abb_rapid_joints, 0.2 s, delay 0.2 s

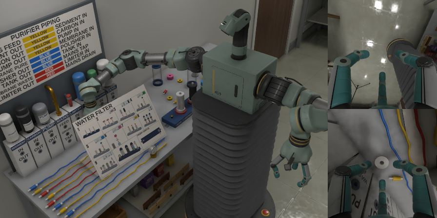R joints 67 71 -77 75 -124 95 120, 456 -566 858, 0 0 -100, 82 58 0, 57, tips 0 -37 146, 32 18 146, -32 18 146. L joints 131 79 -105 115 -126 140 -66, 346 433 1122, 1 0 -100, 64 -77 1, 69, tips 0 43 147, 37 -21 147, -37 -21 147. Torso joints 377. Base. Camera 1167 705 2017, -55 -58 -60, -69 72 -6
T_ROB_R: MoveAbsJ [67.1,70.9,-77.4,74.9,-123.5,94.7,119.8], vmax, fine, tool0;
T_ROB_R: g_MoveTo 57.2;
T_ROB_R: Set_thumb [0.0,-36.6,146.1];
T_ROB_R: Set_index [31.9,18.1,146.2];
T_ROB_R: Set_middle [-31.7,18.1,146.3];
T_ROB_L: MoveAbsJ [131.0,79.3,-105.2,115.2,-126.2,139.9,-66.0], vmax, fine, tool0;
T_ROB_L: g_MoveTo 69.3;
T_ROB_L: Set_thumb [0.0,42.9,146.5];
T_ROB_L: Set_index [36.8,-21.4,146.8];
T_ROB_L: Set_middle [-36.7,-21.4,146.8];
Set_torso [377.3];
Set_base [0.0,0.0,0.0];

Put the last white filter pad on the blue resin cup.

T_ROB_R: MoveAbsJ [64.3,70.4,-76.8,73.8,-122.0,91.4,121.0], vmax, fine, tool0;
T_ROB_R: g_MoveTo 56.9;
T_ROB_R: Set_index [32.0,18.2,146.1];
T_ROB_R: Set_middle [-31.2,18.5,146.2];
T_ROB_L: g_MoveTo 69.9;
T_ROB_L: Set_thumb [0.0,42.7,147.0];
T_ROB_L: Set_index [37.0,-21.6,146.8];
T_ROB_L: Set_middle [-37.0,-21.6,146.8];
